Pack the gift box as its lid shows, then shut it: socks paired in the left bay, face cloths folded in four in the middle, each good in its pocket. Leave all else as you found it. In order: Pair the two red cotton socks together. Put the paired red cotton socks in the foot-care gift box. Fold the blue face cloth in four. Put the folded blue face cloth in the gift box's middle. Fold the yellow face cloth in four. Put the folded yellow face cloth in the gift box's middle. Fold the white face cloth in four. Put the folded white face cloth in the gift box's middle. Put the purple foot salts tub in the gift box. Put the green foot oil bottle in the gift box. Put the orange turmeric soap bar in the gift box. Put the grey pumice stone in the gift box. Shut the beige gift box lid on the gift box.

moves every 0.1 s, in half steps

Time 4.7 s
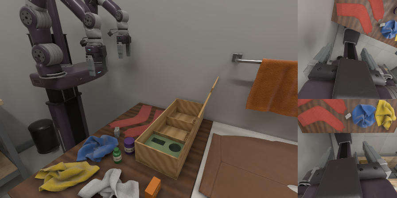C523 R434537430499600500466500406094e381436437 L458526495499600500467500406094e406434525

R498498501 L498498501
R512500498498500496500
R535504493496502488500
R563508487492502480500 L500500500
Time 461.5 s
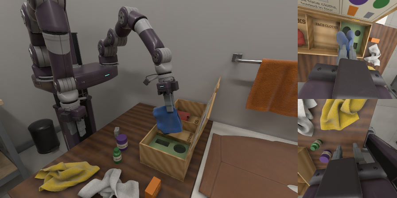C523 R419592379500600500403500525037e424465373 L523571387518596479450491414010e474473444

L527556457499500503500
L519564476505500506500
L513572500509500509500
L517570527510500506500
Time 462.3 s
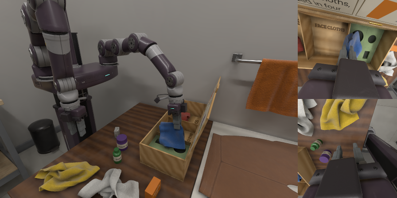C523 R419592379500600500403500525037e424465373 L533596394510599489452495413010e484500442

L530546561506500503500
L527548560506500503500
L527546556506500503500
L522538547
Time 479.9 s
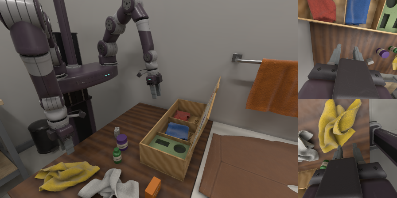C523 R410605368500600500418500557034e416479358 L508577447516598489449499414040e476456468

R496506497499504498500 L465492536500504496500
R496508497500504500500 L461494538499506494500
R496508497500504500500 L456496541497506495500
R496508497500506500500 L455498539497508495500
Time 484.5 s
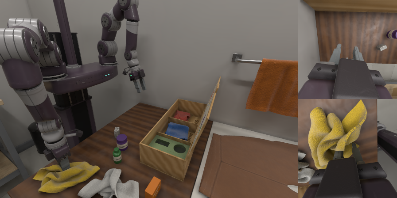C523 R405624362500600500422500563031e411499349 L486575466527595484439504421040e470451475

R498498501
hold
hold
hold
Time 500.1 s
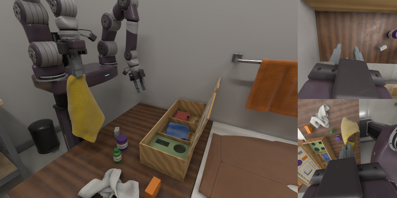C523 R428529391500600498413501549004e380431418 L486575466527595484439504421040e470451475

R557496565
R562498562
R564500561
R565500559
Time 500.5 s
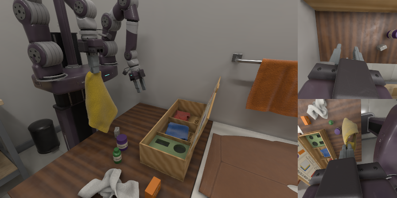C523 R441529403500600498413501549004e386431416 L486575466527595484439504421040e470451475

R565500554
R565502552
R566504549
R570508542502500499500
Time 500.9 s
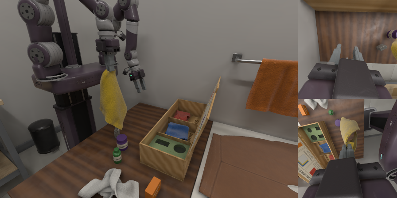C523 R455530414500600499413500549004e398433417 L486575466527595484439504421040e470451475

R573512536
R575518526
R577522518
R577526509
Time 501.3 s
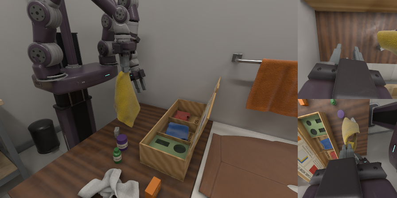C523 R470533420499600499413500549004e413437418 L486575466527595484439504421040e470451475

R577528505
R578530502
R575528501
R559522501
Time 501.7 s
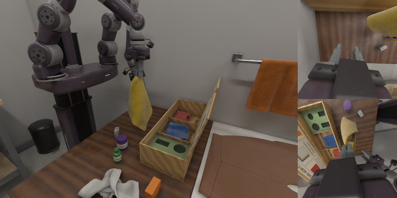C523 R487539420499600499413500549004e428446419 L486575466527595484439504421040e470451475

R540514499
R518508500
R504502498
hold
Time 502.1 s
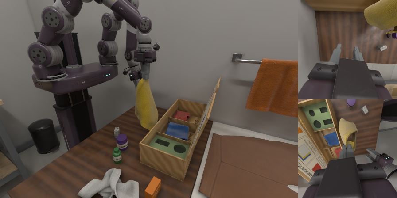C523 R492542420500600499413500549004e433449419 L486575466527595484439504421040e470451475

hold
hold
hold
hold
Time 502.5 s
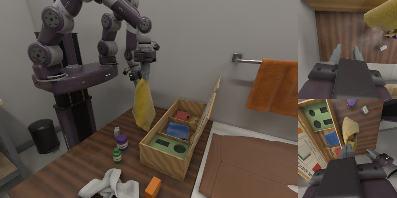C523 R493541420500600499413500549004e433449419 L486575466527595484439504421040e470451475

hold
hold
hold
hold
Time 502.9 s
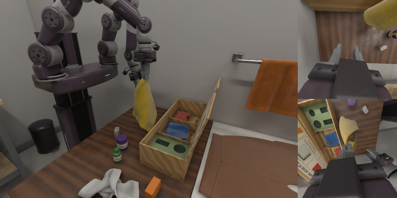C523 R492541420500600499413500549004e433449419 L486575466527595484439504421040e470451475

R497498499
hold
hold
hold
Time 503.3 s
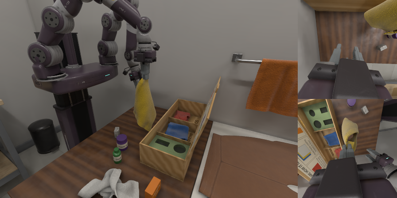C523 R492541420500600499413500549004e433449419 L486575466527595484439504421040e470451475

hold
hold
hold
hold
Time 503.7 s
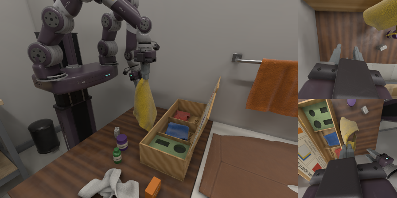C523 R492541420500600499413500549004e433449419 L486575466527595484439504421040e470451475

hold
hold
hold
hold
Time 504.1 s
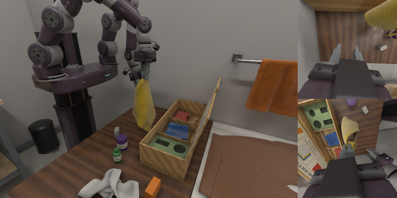C523 R492541420500600499413500549004e433449419 L486575466527595484439504421040e470451475

hold
hold
hold
hold
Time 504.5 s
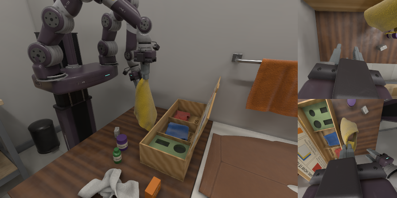C523 R492541420500600499413500549004e433449419 L486575466527595484439504421040e470451475

hold
hold
hold
hold
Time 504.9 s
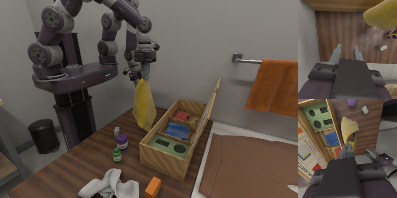C523 R492541420500600499413500549004e433449419 L486575466527595484439504421040e470451475

hold
hold
hold
hold
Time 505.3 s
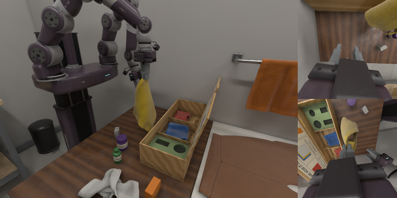C523 R492541420500600499413500549004e433449419 L486575466527595484439504421040e470451475

hold
hold
hold
hold
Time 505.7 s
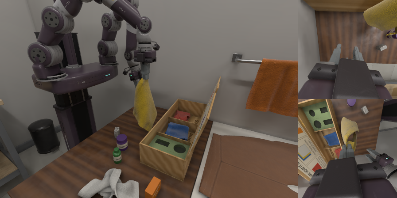C523 R492541420500600499413500549004e433449419 L486575466527595484439504421040e470451475

hold
hold
hold
hold
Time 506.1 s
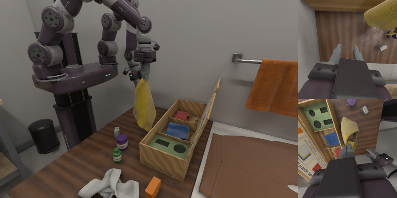C523 R492541420500600499413500549004e433449419 L486575466527595484439504421040e470451475

hold
hold
hold
hold
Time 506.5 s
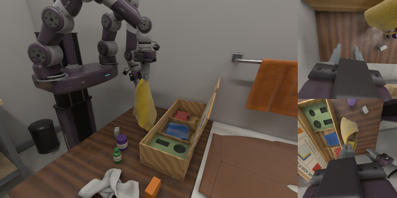C523 R492541420500600499413500549004e433449419 L486575466527595484439504421040e470451475

hold
hold
hold
hold
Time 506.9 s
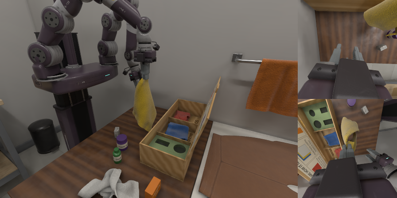C523 R492541420500600499413500549004e433449419 L486575466527595484439504421040e470451475

hold
hold
hold
hold
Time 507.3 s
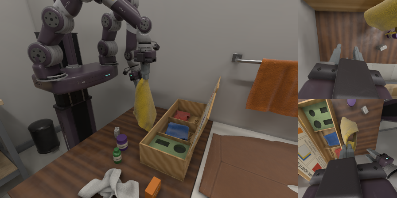C523 R492541420500600499413500549004e433449419 L486575466527595484439504421040e470451475

hold
hold
hold
hold
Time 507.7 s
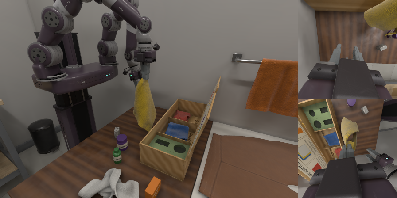C523 R492541420500600499413500549004e433449419 L486575466527595484439504421040e470451475

hold
hold
hold
hold
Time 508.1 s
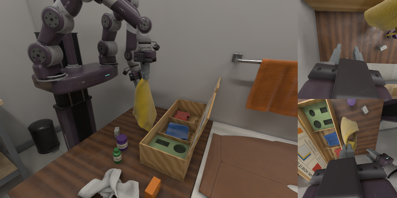C523 R492541420500600499413500549004e433449419 L486575466527595484439504421040e470451475

hold
hold
hold
hold
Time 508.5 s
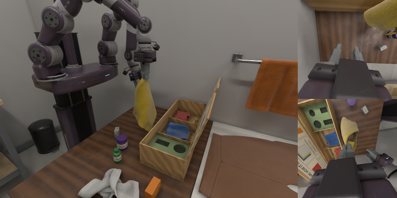C523 R492541420500600499413500549004e433449419 L486575466527595484439504421040e470451475

hold
hold
hold
hold
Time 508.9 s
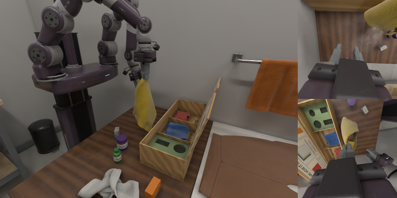C523 R492541420500600499413500549004e433449419 L486575466527595484439504421040e470451475

hold
R497498499502506499500 L497494495499500498500
R497498499502512499500 L499492489495500496503
R497498499500518500500 L501488484495502494500
R498498501500522500500e503500501 L500486482495502494500e480494501
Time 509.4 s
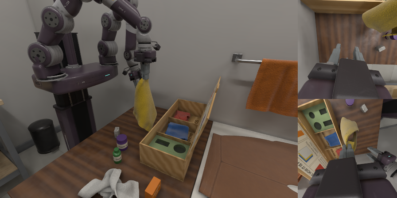C523 R492541420500600500417500556004e433449419 L486574464529594482439504421043e469450475

R498498501500522500500 L500486479495502494500e479494502
R498498501500522500500 L500486479494502492500e480496501
R497498499500524500500e500504500 L500486479492502493500e481496503
R497498499500524500500 L499486480493502495503e483496502
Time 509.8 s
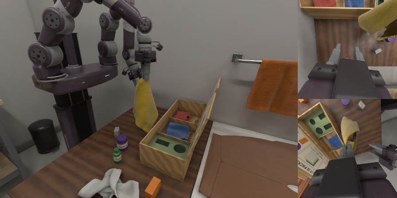C523 R493541420500600500428500569004e433450419 L487572460534591477438503422043e464449475

R497498499500524500500e500498500 L501486481495502494500e483496502
R498500501500524500500 L501486481494502492500e485498501
R498498501502524499500e503500501 L500486479492502493500e484498504
R500498500502524499500 L499486480493502495500e486498503
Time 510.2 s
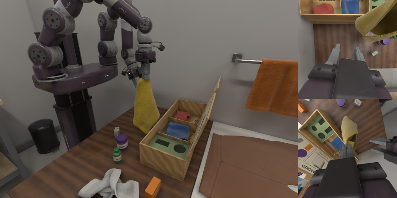C523 R493542420500600500441500580004e433450419 L488569456538588472437502422046e461449475

R499498498500524500500e502498499 L499486480493502495500e484498504
R497498499500524500500 L500486479492502493503e486498503
R498498501500522500500 L501484481492502493500e487498505
R498498501500522500500e500502500 L500484482493504495500e485498506
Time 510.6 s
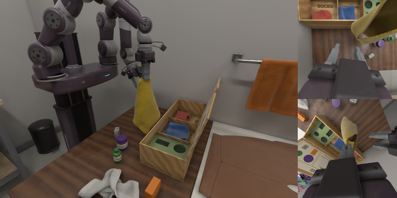C523 R493541420500600500455500589004e433450418 L488566452541585467436501423049e458448476

R498498501500524500500 L500486479493504495500e488498504
R498498501499524498500 L500486479492502493500
R499498498499518498500 L499490485495502494500
R497498499500512500500 L497492490496502497500
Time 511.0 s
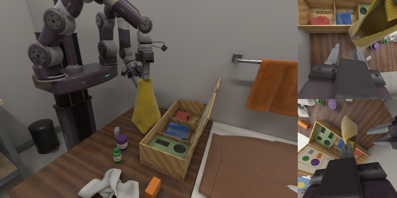C523 R493541420500600500470500595004e433450419 L489564448544582462434500424049e455448476

hold
R498498501500502500500 L499496498
hold
hold
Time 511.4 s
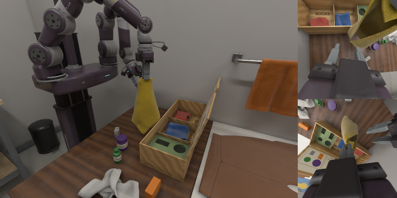C523 R493541420500600500472500596004e433450419 L489563447544581461434500425049e455448476

hold
hold
hold
L495498498
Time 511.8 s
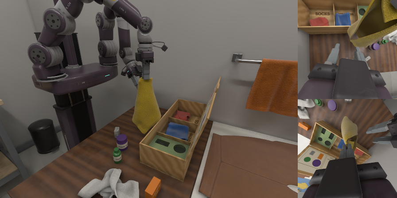C523 R493541420500600500472500596004e433450419 L489563447544581461434500425049e455448476

hold
L497498499
hold
hold
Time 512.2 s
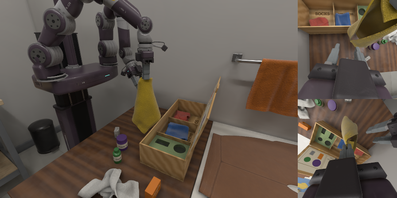C523 R493541420500600500472500596004e433450419 L489563447544581461434500425049e455448476

hold
hold
hold
hold
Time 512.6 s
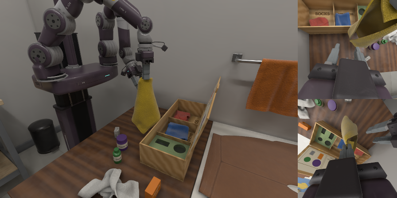C523 R493541420500600500472500596004e433450419 L489563447544581461434500425049e455448476

hold
hold
hold
hold
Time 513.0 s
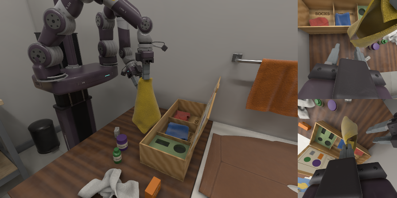C523 R493541420500600500472500596004e433450419 L489563447544581461434500425049e455448476

hold
hold
hold
hold
